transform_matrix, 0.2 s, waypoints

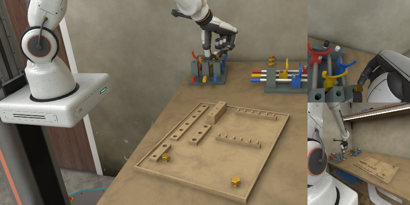R 552 409 104, 0 1 -100, 53 85 1, 6, tips 25 47 154, 26 84 156, 9 63 90, -14 60 80, -31 60 72. Base. Camera 798 -847 541, -36 83 -42, 93 34 -13
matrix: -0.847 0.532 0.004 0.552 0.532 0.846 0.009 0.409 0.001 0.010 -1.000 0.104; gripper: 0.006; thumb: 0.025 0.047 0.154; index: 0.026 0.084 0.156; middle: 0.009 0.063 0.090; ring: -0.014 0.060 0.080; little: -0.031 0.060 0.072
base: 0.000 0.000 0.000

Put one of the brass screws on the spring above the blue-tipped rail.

matrix: -0.846 0.532 -0.014 0.550 0.532 0.846 0.009 0.410 0.017 0.000 -1.000 0.102; gripper: 0.000; thumb: 0.025 0.053 0.152; index: 0.027 0.079 0.154; ring: -0.015 0.061 0.080
